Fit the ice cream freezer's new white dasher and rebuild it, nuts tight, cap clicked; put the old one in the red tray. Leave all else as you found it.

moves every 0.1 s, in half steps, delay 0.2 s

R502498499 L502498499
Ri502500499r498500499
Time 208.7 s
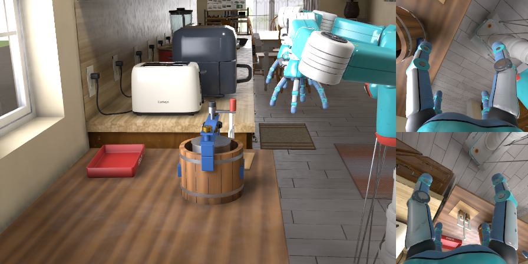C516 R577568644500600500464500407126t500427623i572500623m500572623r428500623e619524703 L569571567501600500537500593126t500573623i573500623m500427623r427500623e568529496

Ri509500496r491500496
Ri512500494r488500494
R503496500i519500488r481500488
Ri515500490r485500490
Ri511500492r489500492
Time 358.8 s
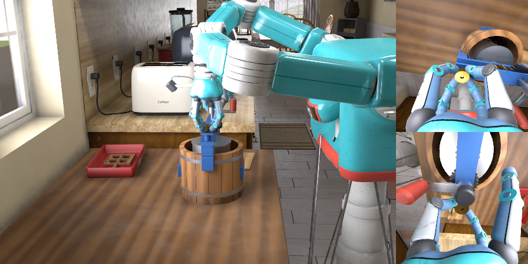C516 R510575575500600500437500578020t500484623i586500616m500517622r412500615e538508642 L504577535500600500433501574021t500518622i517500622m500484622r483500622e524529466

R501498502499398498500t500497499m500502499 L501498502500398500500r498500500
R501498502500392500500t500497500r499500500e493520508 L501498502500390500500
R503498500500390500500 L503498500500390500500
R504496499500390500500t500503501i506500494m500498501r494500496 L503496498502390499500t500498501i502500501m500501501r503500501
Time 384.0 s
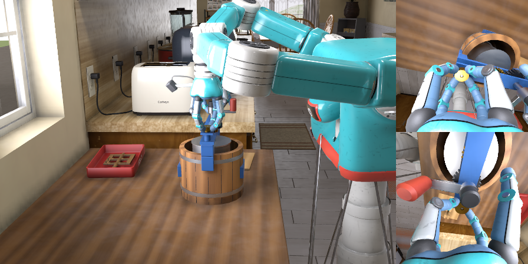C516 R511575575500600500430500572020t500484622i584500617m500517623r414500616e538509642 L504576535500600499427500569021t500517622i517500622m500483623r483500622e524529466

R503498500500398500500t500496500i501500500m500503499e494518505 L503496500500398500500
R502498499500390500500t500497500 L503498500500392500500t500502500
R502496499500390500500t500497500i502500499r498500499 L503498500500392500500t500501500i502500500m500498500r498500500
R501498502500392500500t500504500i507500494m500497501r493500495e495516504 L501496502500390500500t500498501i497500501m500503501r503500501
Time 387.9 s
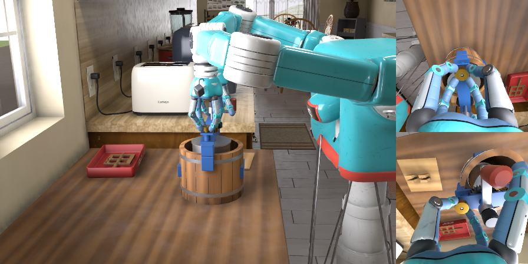C516 R511575576500600500415500447023t500482623i595500609m500518623r406500611e535517644 L504576535500600500418500443023t500519623i519500623m500482624r482500623e525525466

R502494499501602502500i495500504 L503496500500602500500i479500488
R503494500500608500500i494500504m500479488r505500504e506480495 L503496500500608500500r520500488
R503496500500610500500r505500503 L502494499498610501500
R503496500500610500500t500512494i496500503m500483491r503500502 L502494499500610503500t500488494i482500490m500517490r517500491
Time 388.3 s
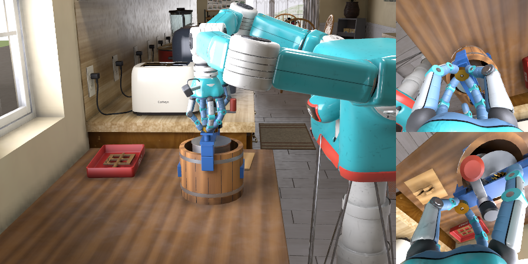C516 R511575575500600500400500502019t500484622i590500614m500517622r411500614e537513643 L504577535501600500400501498019t500517622i517500622m500484622r484500622e525527466

R503496500498610501500t500505498i501500500m500492497r499500499e508478494 L502496499500610500500t500495498i492500497m500508497r507500497
R503496500501604502500t500499500i503500498m500501500r497500498 L502494499500604500500t500501500i501500500m500499500r499500500
R503496500500534500500t500498500i503500498m500502500 L501494502500534500500t500502500i502500500m500498500r498500500
R503496500500446500500t500497500i503500498m500502500 L501496502500446500500t500503500i503500500m500498500r498500500
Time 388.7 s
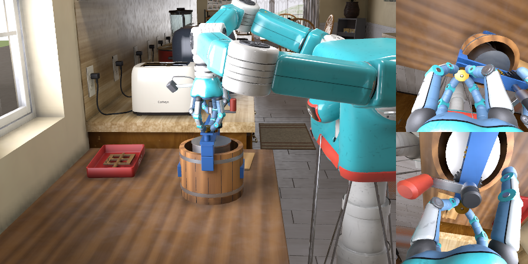C516 R511575575500600500435500576020t500484623i587500616m500517623r414500616e538509642 L504576535500600500431500572021t500517622i517500622m500484623r484500622e524530466

R503496500500402500500t500496499i503500498m500502499r499500499e494516505 L501498502500402500500
R503498500500392500500t500497500i503500497 L503498500500392500500t500501500
R502498499500392500500t500497500i503500497m500502500r497500497 L502496499500392500500m500499500
R501498502500392500500t500501501i507500494m500499501r492500494e495518504 L503498500500392500500t500499501i499500501m500502500r501500501
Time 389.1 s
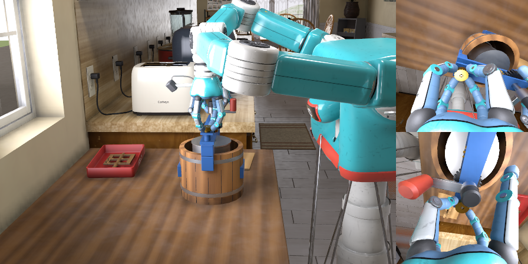C516 R511575575500600500411500545027t500480622i589500614m500520622r412500615e537512643 L504576535500600499409500541027t500520622i520500623m500481623r481500622e525528466

R502498499500390500500t500504501m500497501 L503498500501390502500t500497501i496500501r502500501
R503498500500394500500 L503496498501394502500t500498500i498500500m500501500r500500501
R503496500500430500500t500502499m500496499 L502496499500430500500t500495498i493500497m500507497r507500497
R501498502500478500500t500507496i501500499m500489495r501500501 L503498500500476500500t500489495i485500492m500516492r517500492
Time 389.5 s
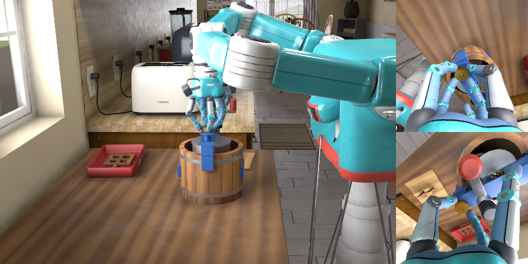C516 R511575575500600500407500464025t500481623i593500611m500520623r405500610e536516644 L504576535500600500408500460024t500519623i519500624m500482623r482500623e525526466

R502498499500532500500t500512494i497500502m500482491r504500504 L503498500500532500500t500486493i480500489m500521489r522500488
R502496499500580500500t500515492i494500505m500479488r505500504e505482496 L503496500500580500500t500490495i484500492m500516492r516500491
R502496499500602500500t500515492i494500505m500479488r506500505 L503496500500602500500i485500493
R503496500501608502500t500515492i496500503m500478488r505500504 L503496500500608500500
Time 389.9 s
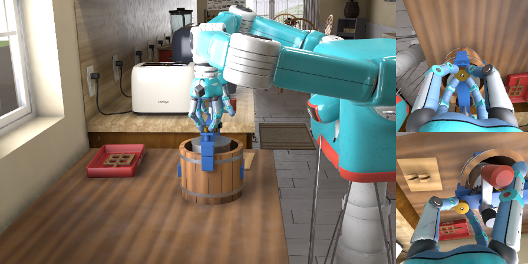C516 R511575576500600500411500455020t500483622i593500611m500517622r405500610e536517644 L504576535500600500413500451020t500517622i517500622m500484622r484500623e525526466

R503496500501610502500i497500502r505500504e508476494 L503496500498610501500t500490495
R503496500500610500500t500513493m500481490 L503496500498610501500t500492496i487500494m500513494r513500494
R503494500498610501500t500505497i501500500m500492496r501500500 L501496502500610500500t500497499i494500498m500506498r506500498
R504494499498602501500t500499500i502500499m500500499r497500498 L501496502500604500500t500501500i501500500m500499500r499500500
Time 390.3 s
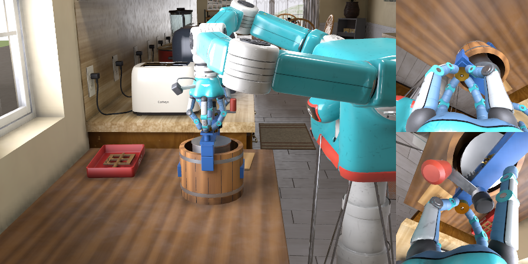C516 R510576575500600500406500533019t500484622i587500616m500516622r411500615e537512643 L504576535500600500404500529020t500517622i517500622m500484622r484500622e525528466

R504496499500534500500t500498500m500502500 L503496500500534500500t500502500i502500500m500499500r498500500
R503496500500448500500t500497500m500502499e497506500 L503496500500446500500t500503500i503500500m500498500r497500500
R503496500500402500500t500496500m500502499 L501498502500402500500t500503500m500498500
R503498500500392500500t500497500 L502498499500392500500t500502500r498500500
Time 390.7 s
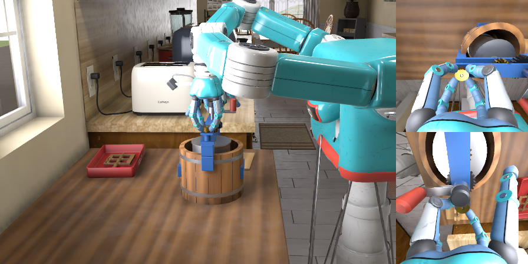C516 R511575575500600500435500576024t500482622i587500616m500520623r411500615e538510642 L504576535500600500432500573024t500519623i519500623m500482623r482500623e524529466

R500498500500390500500m500501500e492520503 L502496499500392500500i502500500m500498500r498500500
R500498500500390500500t500501501i507500495m500500501r494500494 L503496500501392502500t500498500i498500500m500502500r502500500
R502498499500392500500t500503501i509500493m500497501 L503498500501390502500t500496500i496500500m500503500r503500500
R503498500500394500500 L503498500500392500500
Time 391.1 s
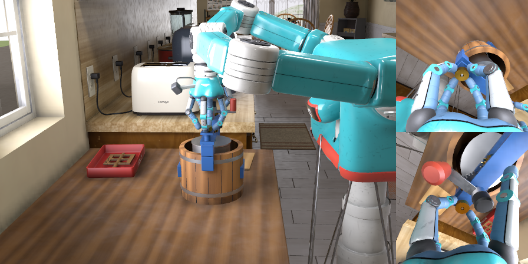C516 R511575575500600500401500515029t500479622i588500616m500521622r410500614e537513643 L504576535500600499401500511028t500521623i521500623m500480623r480500623e525528466

R503496500500430500500m500498500e498506501 L500496500502430499500t500499500i497500499m500503499r503500499
R503498500500478500500t500504498i501500499m500494498r496500497 L502496499500478500500t500493497i490500495m500510495r510500495
R502496499500532500500t500510495i498500502m500486493r498500499 L503498500500532500500t500487493i481500489m500518490r518500490
R503496500500578500500t500516492i495500504m500478488r502500501 L503498500500580500500t500490495i484500492m500516492r516500492
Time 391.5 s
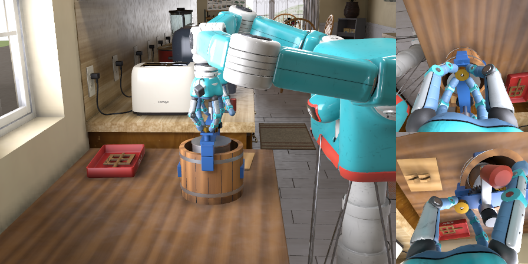C516 R511575576500600500415500447024t500481623i595500609m500519623r408500612e536517644 L504576535500600500418500443024t500519623i519500623m500482623r482500623e525526466

R503496500501602502500t500516491i495500504m500478487r505500504 L503496500500602500500r514500493
R503496500501610502500i495500504r506500504e506478495 L503494500498608501500r514500493
R503496500500610500500t500515492i495500504m500478487r504500503 L503494500498610501500t500490495r515500493
R503496500500608500500t500513493i495500504m500480489 L503496500500610500500t500489495i483500491m500517491r516500492
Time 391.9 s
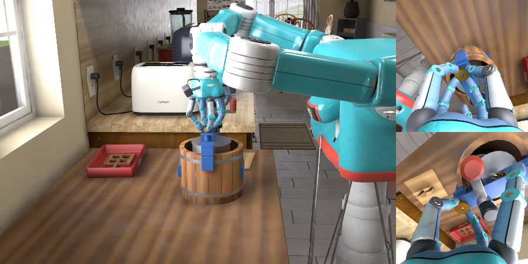C516 R511575575500600500400500492020t500484622i592500612m500517622r410500614e536515644 L504577535500600500401500487020t500517622i517500622m500484622r484500622e525527466

R503496500500596500500t500512494i494500504m500482490e508478494 L503496500500596500500t500488493i480500489m500519489r518500490
R503496500500578500500t500507497m500489495r501500500 L502496499500580500500t500486492i478500487m500521487r520500488
R503494500500548500500m500488495 L501496502500550500500m500521488r520500489
R503496500500520500500t500510496i497500502m500485493 Lt500487493i480500488
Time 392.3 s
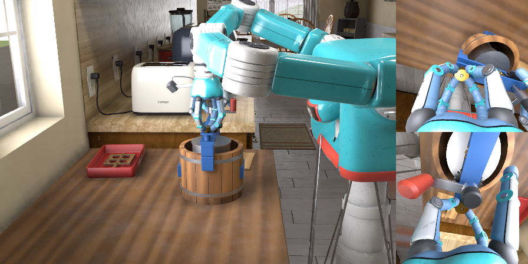C516 R511576575500600500425500566020t500484622i587500616m500517622r415500617e538510642 L504576535500600499421500562020t500517622i518500622m500484622r484500622e524529466

Rt500512494i496500502m500483491r498500499 L501494502501504502500
Rt500513494i497500502m500481490
Rt500511494i499500500m500484491 L503494500500500500500
R506496501t500504498i501500499m500493497r501500500 L503494500500488500500
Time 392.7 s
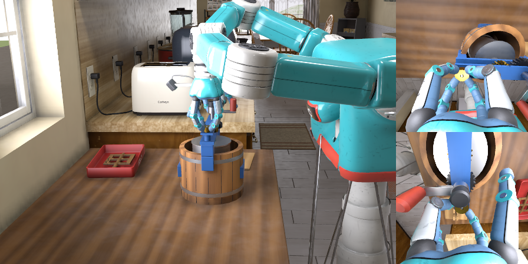C516 R510575575500600500441500581020t500484623i582500619m500517623r419500620e538509642 L504577535500600500437500577019t500516621i516500622m500484622r484500622e524530466

Rt500499500i502500499m500501500r503500502 L501494502500474500500
R506496501500472500500t500498500m500502500 L501494502500478500500
R504496502500434500500t500497500m500503500r503500502
R501498502500414500500t500496500m500503500r501500500
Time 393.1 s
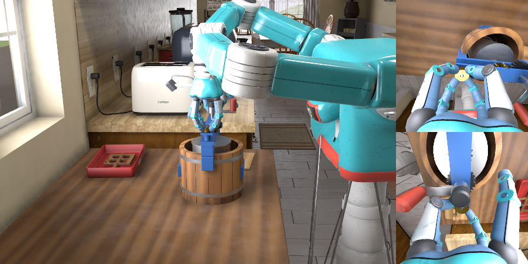C516 R510575575500600500439500579023t500483623i582500619m500519623r418500620e538509642 L504576535500600500428501569019t500516621i516500622m500484622r484500622e524530466

R501498502500412500500t500496500i502500499r497500498
R503498500500440500500i507500495r491500494
R503498500500476500500t500498500i509500493r486500490e500500500
Ri507500494m500501500
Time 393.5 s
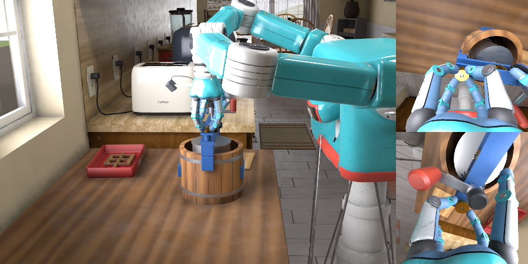C516 R511575575500600500405500530030t500478623i584500618m500522623r421500621e537513643 L504576535501600500427501568020t500516621i516500622m500484622r484500622e524530466

Rt500502500i509500492m500498500r488500491
Rt500504500m500495500
Rt500504500
Rt500504500m500496500
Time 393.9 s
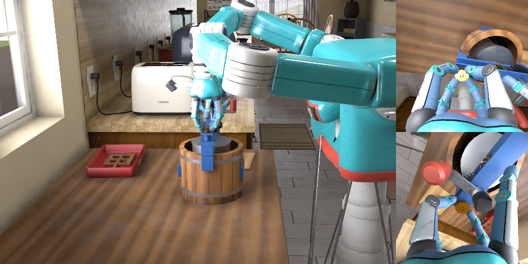C516 R511575575500600500403500525032t500478623i589500615m500523623r411500614e537513643 L504576535501600500427501568020t500516621i516500622m500484622r484500622e524530466

Rt500503499i504500496m500494498r498500498
Rt500508496i502500499m500486493r501500500
Rt500513493i499500501m500479488r503500503
Rt500514492i496500503m500477486r505500504 Li480499489r521499488
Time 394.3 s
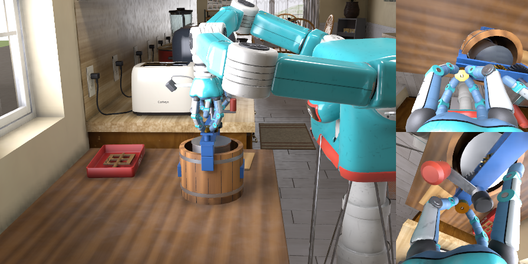C516 R511575575500600500403500526024t500482623i592500612m500519624r406500610e537513643 L504576535501600500427501568020t500516621i516500622m500484622r484500622e524530466

Rt500514493i494500504m500477487r505500503
Ri494500504r505500503
R503496500498504501500i494500504r505500503 L503496500
R503496500498532501500i494500504r506500503
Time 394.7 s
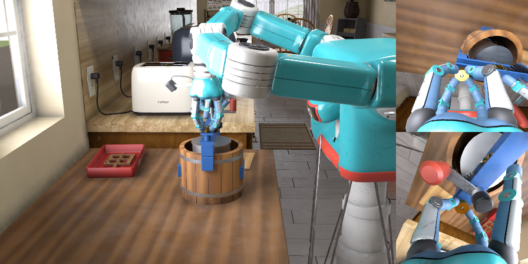C516 R511575575500600500403500526020t500484622i588500615m500517622r413500616e537513643 L504576535501600500427501568020t500516621i517500622m500484622r484500622e524530466

R503496500500566500500
R502496499500584500500i496500502r506500503
R502496499500586500500r505500503e507478492
R503496500500558500500
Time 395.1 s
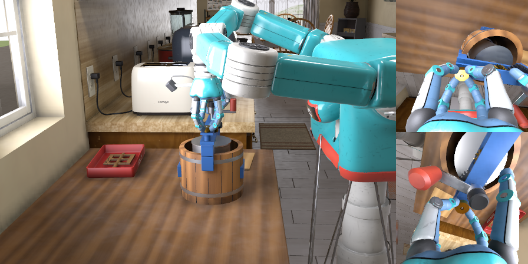C516 R511575576500600500413500549019t500484622i582500619m500517622r418500618e537512643 L504576535500600500427501568020t500516621i517500622m500484622r484500622e524530466

R504496499500522500500i497500501r504500502
hold
Ri496500502
Rt500511494m500481490 Lt500489495i482499491m500519490r518499490
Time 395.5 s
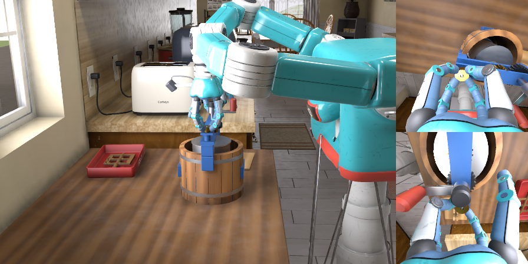C516 R510576575500600500441500581018t500485622i579500620m500516622r423500621e538509642 L504577535500600500427501568020t500516621i517500622m500484622r484500622e524530466

Rt500505498i499500500m500492497 Lt500495498i492500497m500508497r508500497
Rt500499500i502500499m500501500r499500500 L503494500t500501500i501500500m500499500r499500500
R503494500t500498500m500501500 Lt500502500i502500500m500498500r498500500
R503496500t500497500m500502499 Lt500503500i503500500m500497500r497500500
Rt500496500m500502499
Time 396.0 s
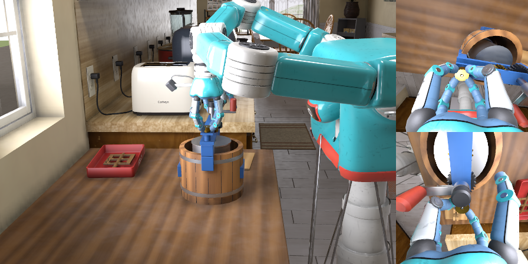C516 R511575575500600500441500581022t500483622i577500621m500519623r424500622e538509642 L504576535500600500427500568024t500519622i519500623m500482623r482500622e524530466

Rt500497500m500502499
Rm500502500 Li502500500m500498500r498500500
Rt500498500i508500496r492500496 Lt500502500i502500500m500497500r497500500
Rt500498501i511500493m500502501r486500492 Lt500502501r497500501
Rt500498501i511500493m500502501r486500491 Lt500502501i502500501m500498501r497500501
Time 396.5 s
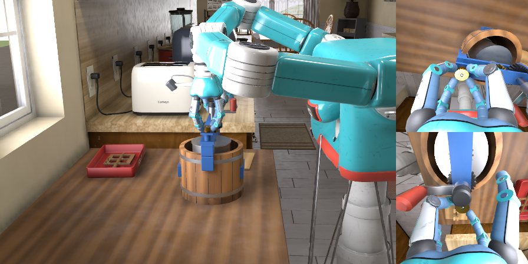C516 R511575575500600500441500581028t500480622i578500621m500521622r423500622e538509642 L504576535500600500427500568027t500520622i521500623m500480622r480500622e524529466

R503496500t500498501i510500493m500502501r490500492 Lt500502501m500498501
R503494500i508500494r493500494 L501494502
R502480499i506500495r494500495 L503480500i501500500
R502462499 L503462500
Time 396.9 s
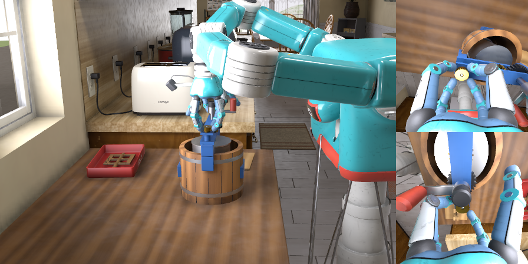C516 R511575575500600500441500581032t500477623i592500612m500523623r410500614e538509642 L504576535500600500427500568033t500523623i523500623m500477623r477500623e524529466

R503448500i503500497r495500495 L502450499
R501442502r497500498 L503442500
R501434502r498500498 L503434500
R504430502t500498500i502500498m500503500 L503430498t500502500i502500500m500498500r497500500e512454506
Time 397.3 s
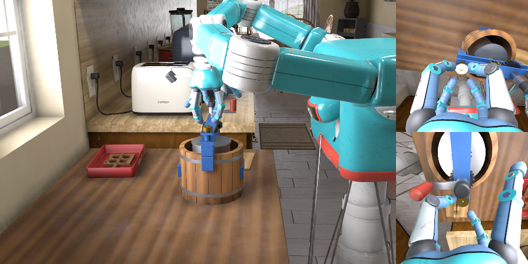C516 R511568575500600500441501581033t500477623i594500611m500523623r405500610e539506642 L504569535500600500427500568034t500523623i524500623m500476623r477500623e525526466

R524436517t500489500m500511500r499500499 L518436478t500511500i510500500m500489500r489500500e518452481
R549448535t500487500m500513500 L537448453t500513500i513500500m500487500r487500500e527448450
R563466544 L550464440e529462434
R566480547i502500498 L550480437e526482433
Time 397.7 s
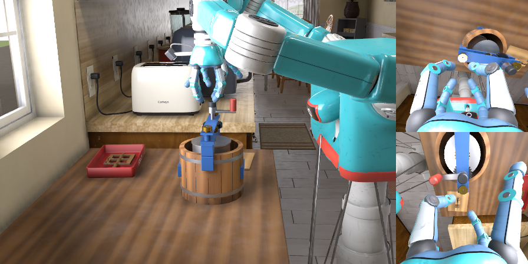C516 R512555577500600500441500581039t500474623i593500611m500526623r404500608e543501643 L506556533500600500427500568039t500527623i526500623m500474623r474500623e528517466

R552490540 L540492448500500500500
R535494528 L528494465
R520494515i502500498 L515494480
hold
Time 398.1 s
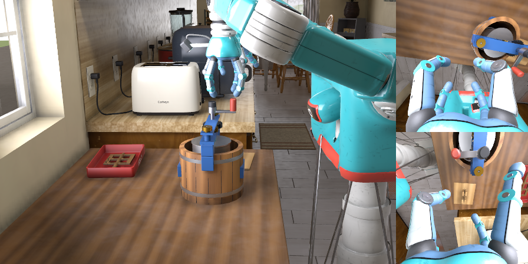C516 R525550587500600500441500581059t500463623i593500612m500536623r404500608e552498655 L515551520500600500427500568060t500537623i537500623m500464623r464500623e533511452

Ri502500498
Ri505500496
L503498500
hold
